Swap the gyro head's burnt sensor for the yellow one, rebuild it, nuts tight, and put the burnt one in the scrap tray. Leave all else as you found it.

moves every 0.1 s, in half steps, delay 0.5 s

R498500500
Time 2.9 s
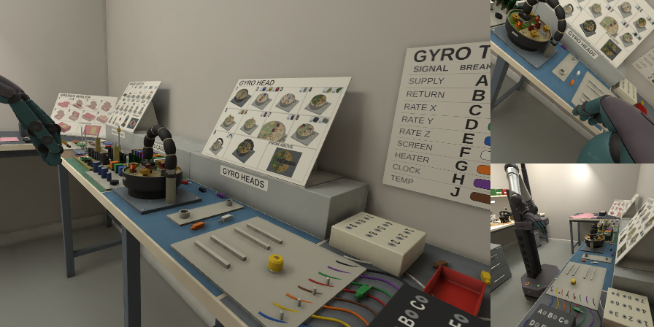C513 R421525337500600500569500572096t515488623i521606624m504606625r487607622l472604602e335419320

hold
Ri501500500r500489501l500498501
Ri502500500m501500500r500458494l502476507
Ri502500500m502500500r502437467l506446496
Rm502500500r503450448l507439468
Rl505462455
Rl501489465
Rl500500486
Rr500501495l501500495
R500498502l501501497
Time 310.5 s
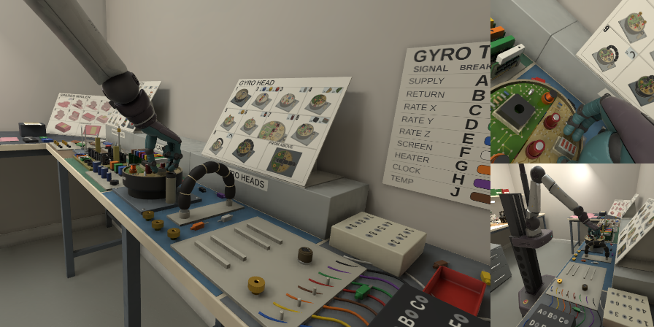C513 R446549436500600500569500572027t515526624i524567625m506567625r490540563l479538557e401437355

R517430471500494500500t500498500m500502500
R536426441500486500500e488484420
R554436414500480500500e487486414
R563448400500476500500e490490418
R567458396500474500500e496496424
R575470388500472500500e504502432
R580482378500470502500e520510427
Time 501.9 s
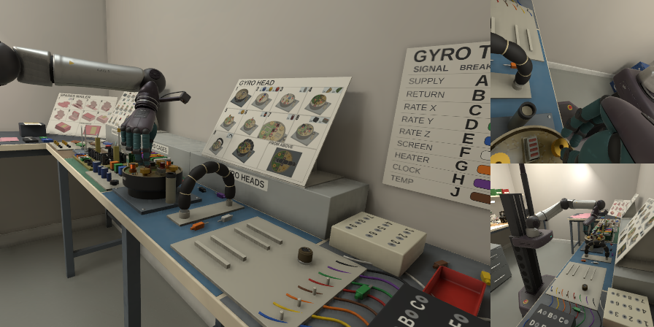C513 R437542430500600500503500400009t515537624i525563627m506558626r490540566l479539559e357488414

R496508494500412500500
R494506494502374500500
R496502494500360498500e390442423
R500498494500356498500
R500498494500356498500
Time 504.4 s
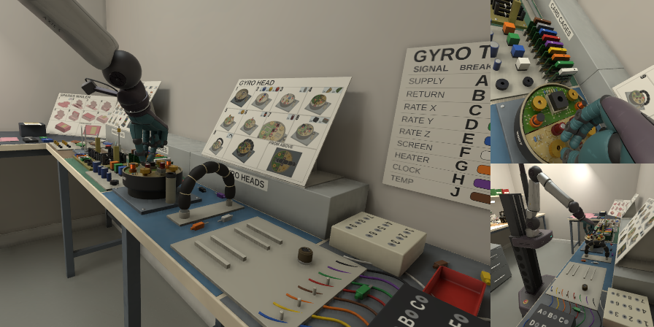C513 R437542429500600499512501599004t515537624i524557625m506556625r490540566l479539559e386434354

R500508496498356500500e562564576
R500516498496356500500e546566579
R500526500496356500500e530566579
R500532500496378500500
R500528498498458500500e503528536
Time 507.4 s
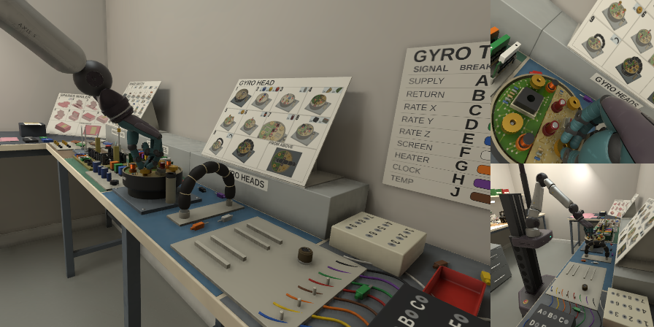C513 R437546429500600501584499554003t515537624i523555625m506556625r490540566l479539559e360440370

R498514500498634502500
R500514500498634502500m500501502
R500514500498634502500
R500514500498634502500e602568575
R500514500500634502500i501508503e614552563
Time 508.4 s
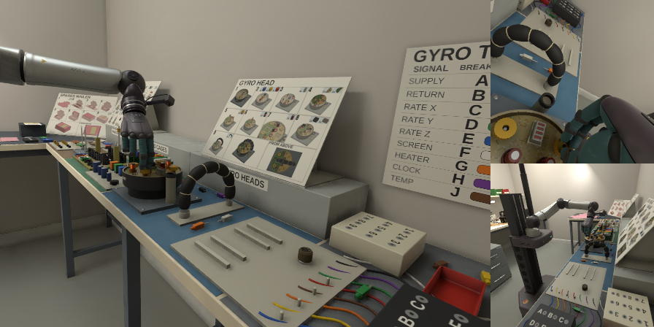C513 R436546430501600500538500408003t515537624i524556625m507556625r490540566l479539559e343489410

Ri499493498
hold
hold
R498502496500470500500
R496508496500422500500
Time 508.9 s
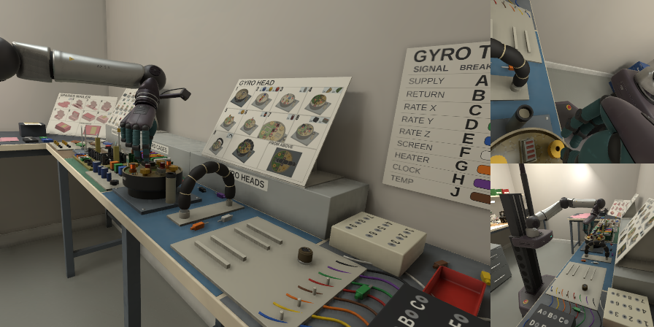C513 R437541430500600500502500400007t515537624i525562627m506557626r490540566l479539559e357487414

R494508496500382500500
R496504494500362500500e390444427
R498500494500356500500
R500498494500356498500
R500498494502356498500
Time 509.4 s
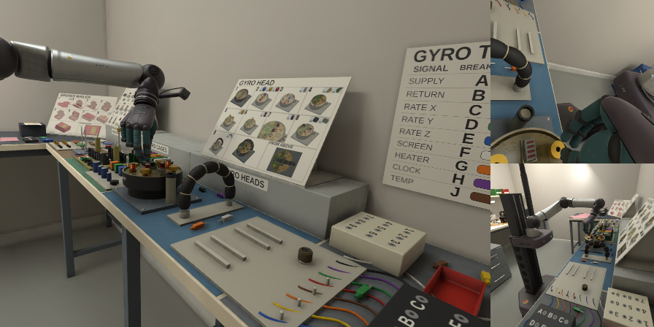C513 R437541430500600500510500401004t515537624i524556626m507557625r490540566l479539559e356486413

R500498494502360498500
R500500494502368498500
R502500494502380498500
R502502496502390498500
R502498498502408498500
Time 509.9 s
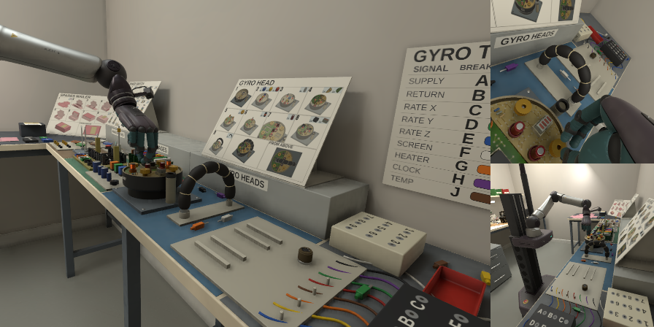C513 R436542430499600500590501457004t515537624i524556626m507557625r490540566l479539559e337472398

R502494498504426498500e619442412
R500492498504440498500
R500494498504448498500e581476448
R502496498502450500500
R502496496502450500500
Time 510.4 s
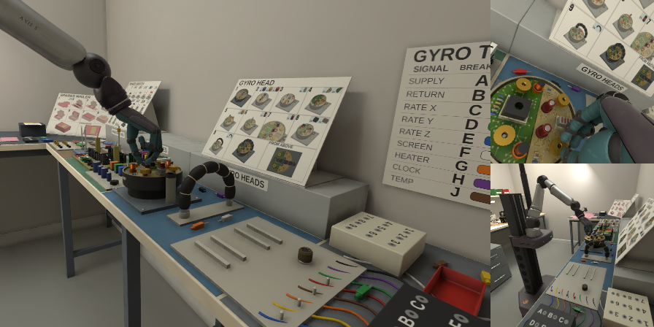C513 R436543429498600499588502547004t515537624i524556626m507557625r490540566l479539559e353443372

R502496496502444500500
R502496498502438500500
R502496500502434500500e546506495
R502496500502432500500
R502498500502414500500
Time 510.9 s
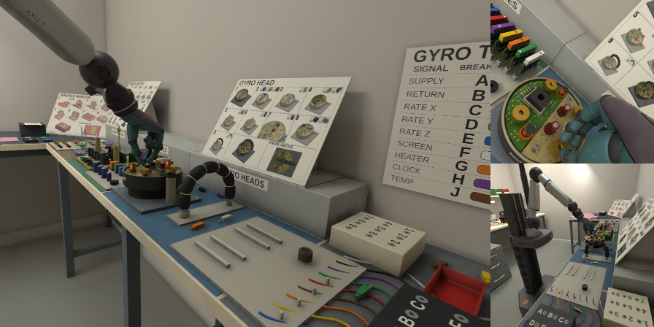C513 R436542429499600499560501580004t515537624i524556626m507557625r490540566l479539559e374434357

R504498498502390500500
R504500498502368500500
R504500498500360500500
R502500498500356500500e584552570
R502500498500356500500
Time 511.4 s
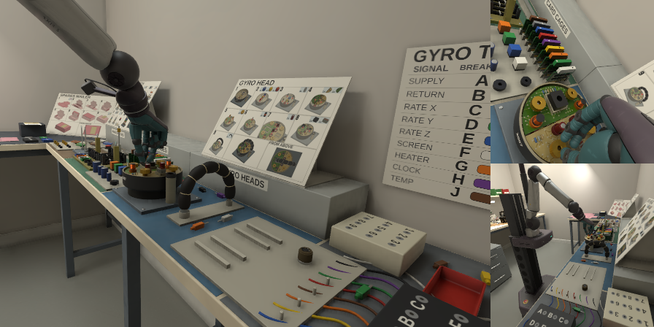C513 R437542429500600500517500599004t515537624i524556626m507557625r490540566l479539559e386434353

R500506498498356500500
R500512498498356500500
R500522498498356500500e540566579
R500532500498360500500
R500532500496424500500
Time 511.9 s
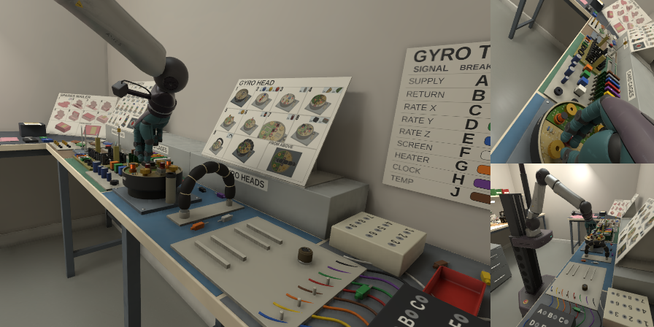C513 R437542430501600501427500568004t515537624i524556626m507557625r490540566l479539559e403441363

R500524498496512500500
R502512494498588498500
R504512494498622498500
R504512496498632498500e470452447
R504512496498634500500i500503501e456448445
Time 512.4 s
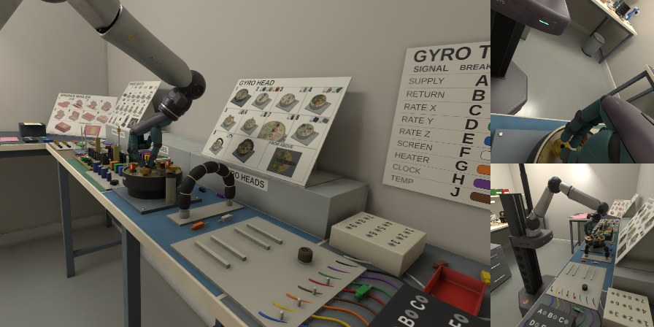C513 R437546430499600502405500470004t515537624i524556626m507557625r490540566l479539559e414454378

R502512494500634498500e442446446
R502512494500636498500
R502512494498636498500i500504501e423452450
R502512494498636500500m499501501e419458454
R500512492498634500500i501505502e419464458
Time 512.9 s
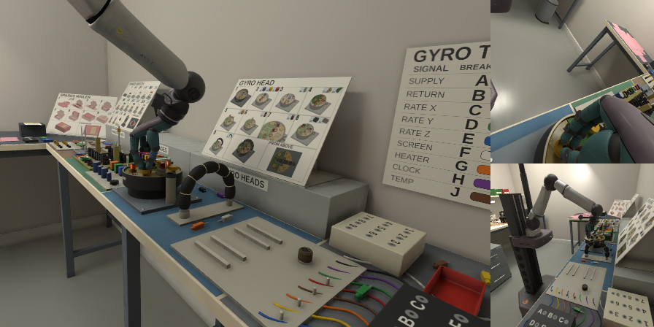C513 R437546430499600500406499533003t515537624i524554625m507556625r490540566l479539559e413450373

R500512492498634500500e423470464
R500512492498616500500t501501500i501506502m500502502e433480478
R498512492498590500500
R498512492498566500500i502507502
R498514494498556500500
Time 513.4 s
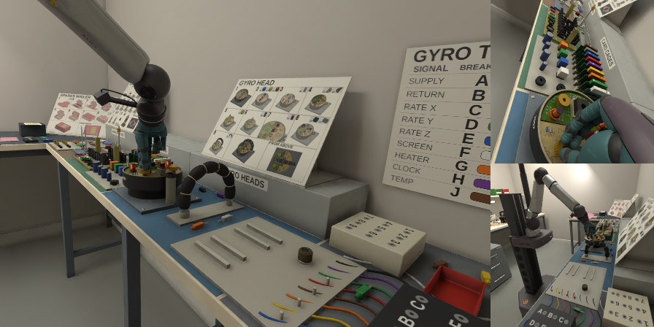C513 R437547430499600501477499597003t515537624i523554624m506555624r490540566l479539559e398439361

R498514494498554500500i502506502m501501502
R498514494496554500500e421516552
R496516494496554500500m501502502e408524563
R496516496496554500500i501506503e400534569
R496516496498554500500i501507503m500503502e394544573
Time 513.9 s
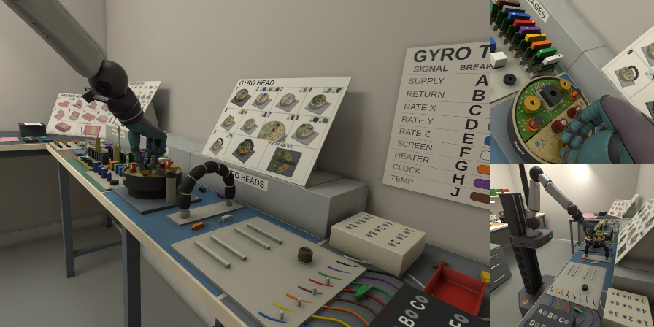C513 R437546429500600501548499588003t515538624i523555625m506556625r490540566l479539559e384434356

R496516496498556502500e392556575
R496516496496568502500e379580588
R496516496496588502500e363616602
R496516496496606500500i502509502e363650614
R496516498498620500500e391670617
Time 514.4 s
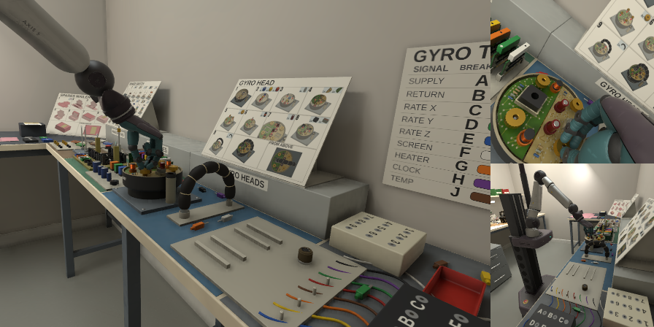C513 R437546429500600501578499562002t515538624i524555625m507555625r490540566l479539559e367437366

R496516498498628500500m500503501e437666612
R498516500498632502500e489648606
R498516500498634502500
R500516500498634502500
R500514500498634502500i501508501m500501501
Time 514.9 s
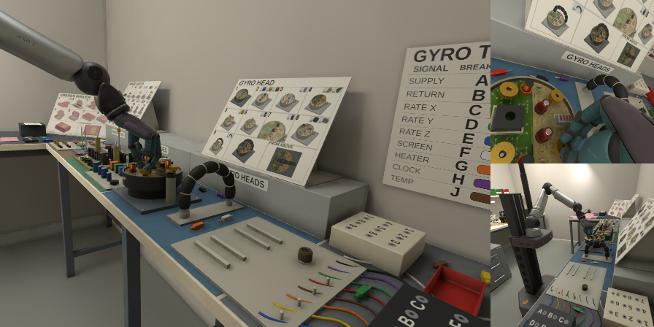C513 R436546429500600501600500507003t515538624i524555626m506556626r490540566l479539559e340455384

R500514500500634502500
R500502500500616502500e605536549
R502474498500576502500
R502454498i502507502e540480503
R502456496i500500501m500500501e516470494
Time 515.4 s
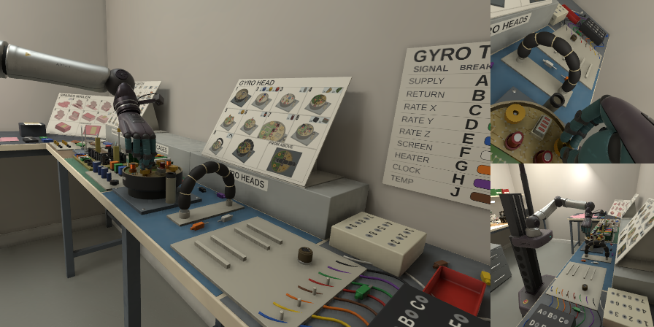C513 R436546430501600501561500421004t515538624i524556626m506557625r490540566l479539559e338484406

R500474496i499494499m500499499
Ri499493499m500498499
Ri499495499
hold
R500502496500484500500
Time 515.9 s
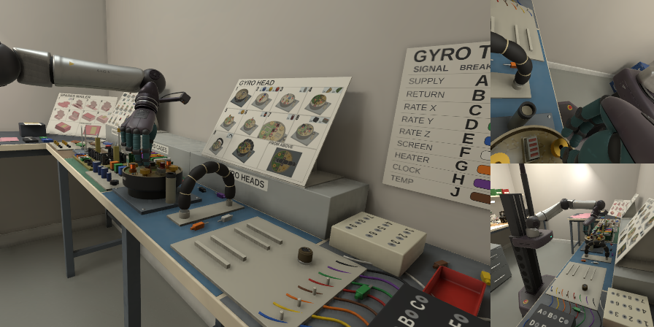C513 R437542430500600500503500400008t515538624i525564627m506558626r490540566l479539559e356489414

R498508496502440500500
R496512496502394500500
R494506496500366500500e386454435
R496502494500358498500
R500498494500356498500
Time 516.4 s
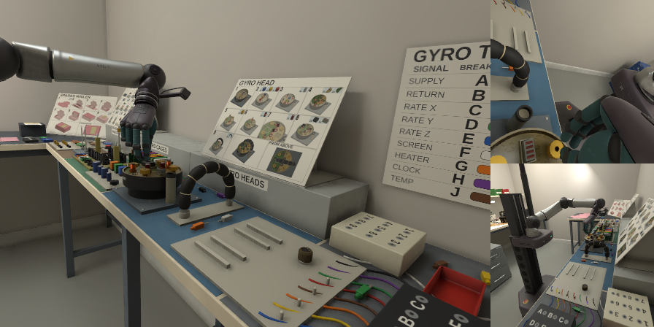C513 R437540430500600500503500400004t515538624i524556626m506556626r490540566l479539559e357487414

R500500494500356498500
R500500494500358498500
R500500494502364496500
R502500494502376498500
R500500496502388498500
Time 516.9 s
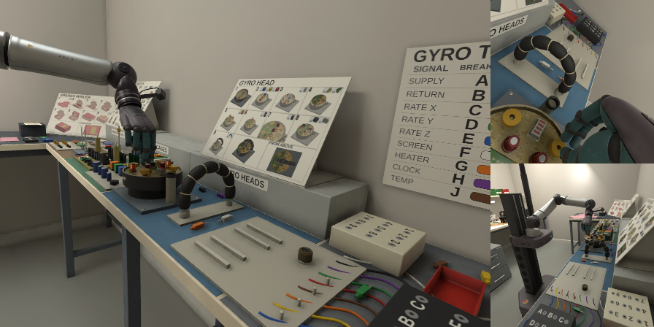C513 R436542430499600501575501433003t515538624i524556626m506556626r490540567l479539559e340479404

R502498498502402498500
R500496498504420498500e631430404
R502494498504436498500
R500494498504446500500e586474441
R502494498502450500500
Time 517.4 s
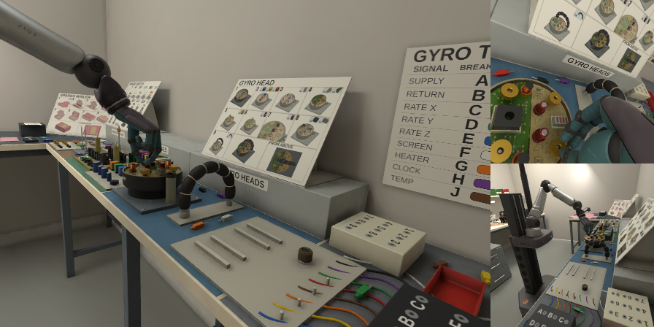C513 R436543429499600499596502528003t515538624i524556626m506556626r490540567l479539559e343450380

R502496498502450500500
R502496498502446500500
R502496498502440500500
R502494498502436500500
R502496498502434500500
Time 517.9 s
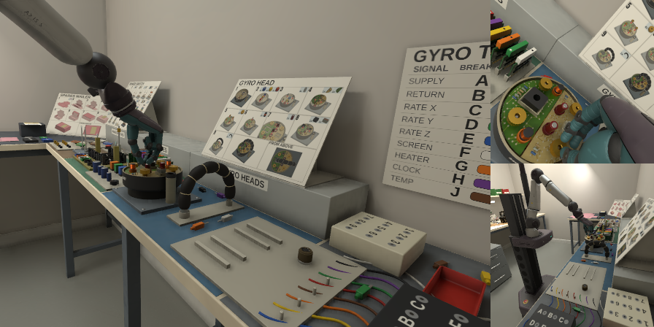C513 R436543429500600499567501574003t515538624i524556626m506556626r490540566l479539559e370435360

R502498498502422500500
R502498500502396500500e559520536
R504500500502374500500
R504500500502362500500
R504500498500358500500
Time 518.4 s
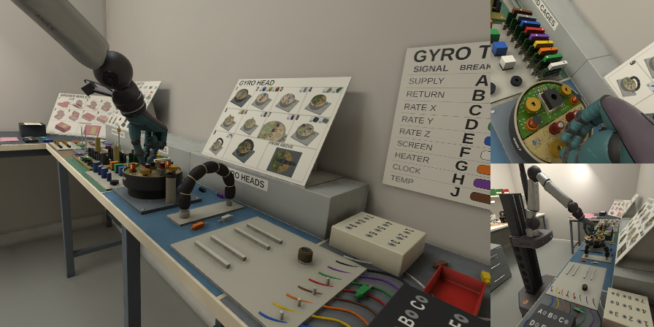C513 R437542429500600499530501595003t515538624i524556626m506556626r490540567l479539559e384433353

R502500496500356500500
R500504496498356500500
R500510498498356500500e558566576
R500518500498356500500e542566581
R500530500498356500500
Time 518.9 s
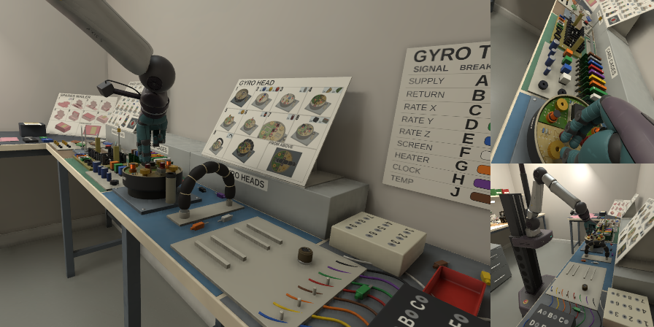C513 R437542430500600501449500586003t515538624i524556626m506556626r490540566l479539559e398438360

R500532498496398500500
R500526498496486498500
R502516496496568498500
R502514494498618498500
R504512494498632500500e474454447
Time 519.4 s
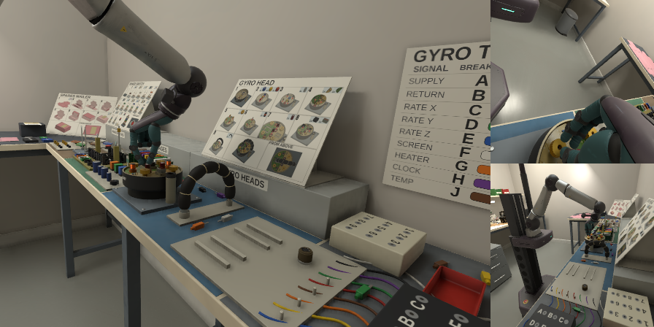C513 R437544430500600502400500495003t515538624i524556626m506556626r490540566l479539559e412450374

R504512494500636500500m500501500e458448443
R504512494498636498500i501503501
R502512494498638498500
R502512494498638498500i501504501e426450448
R500514494498636500500m500501501e419456454
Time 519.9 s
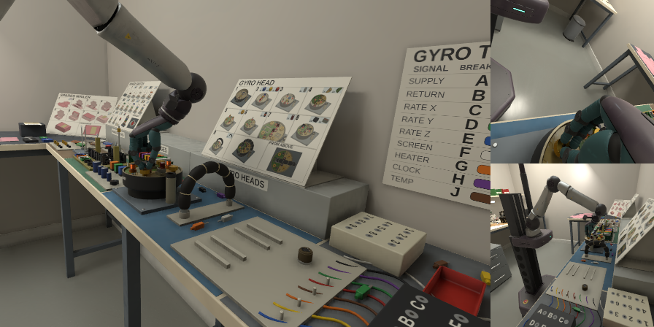C513 R437547430499600500400499509002t515538624i523554625m506556625r490540567l479539559e414452377

R500516492498636500500i501506502m500502501e419464460
R498518492498636500500e423472466
R498520492498624500500i501507502
R498520492498598500500t500501500m500502502
R498520492498574500500i501508503m500502502
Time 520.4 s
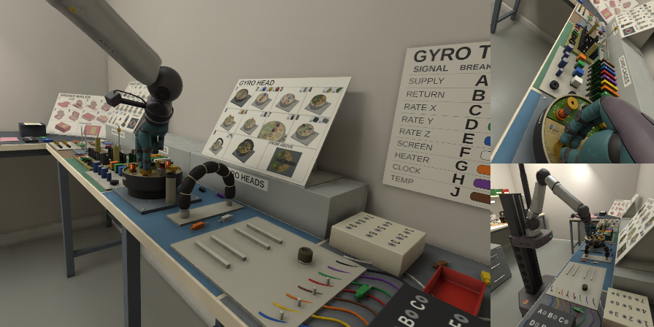C513 R437547430499600501455499589002t515537625i524554624m506556625r490540567l479539559e403441364

R498522494496560500500i501508503
R498522494496554500500i501509503
R496524494496554502500e420518560
R496524494496554502500i501510503m501502502e404528569
R496524494496556502500t501500499i501511503e390542577
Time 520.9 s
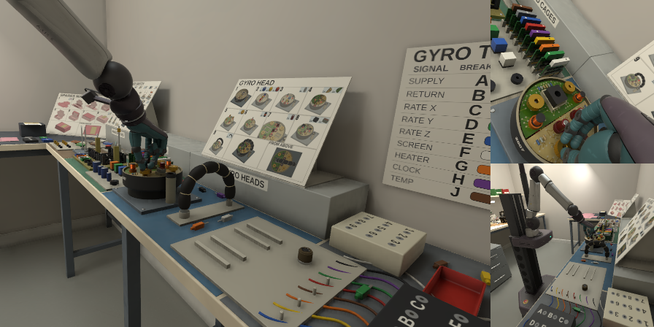C513 R437547429500600501541499591003t515537624i523554624m506556624r490540567l479539559e386434357

R496522494496558502500t502500500m501502503e382556581
R496522494496558502500t502500500i502512504e384564581
R494522492496568502500t502501500m500501503e382582585
R494522492496586502500i502513504e377608594
R494522494496606502500m500499503e379642604
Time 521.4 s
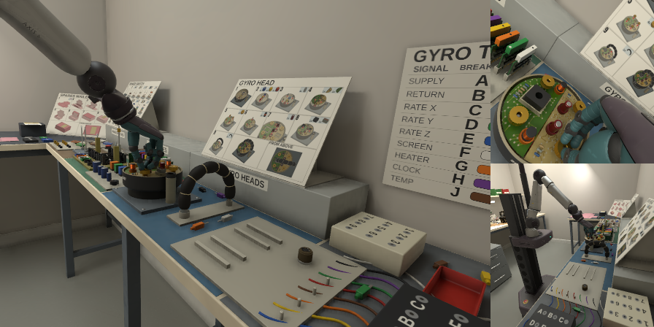C513 R437547430500600502573499568003t514537625i523553624m506557624r490540567l479539559e371436364

R496524494496620502500i503514503
R494524494498630502500t499500500i502507501m499497502
R492524492498636504500i499493498m499497502
R490516492498628504500i498490497m498496501
R492484496498588504500i499492498m498494500
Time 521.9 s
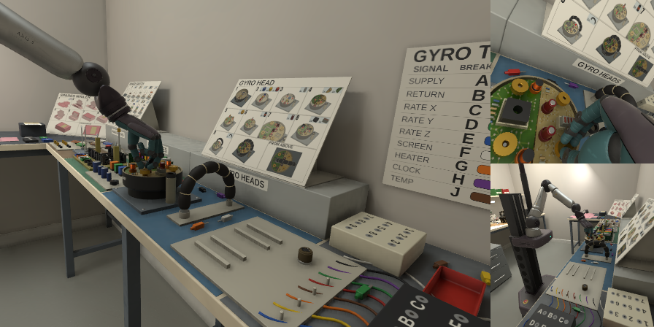C513 R437546430500600501597499523005t516537624i523555625m507559625r490540567l479539559e345450381

R498456498498544502500m498492498
R500452500500514500500m499492497
Rm500495497
R500488496m501501498
Rm501503499
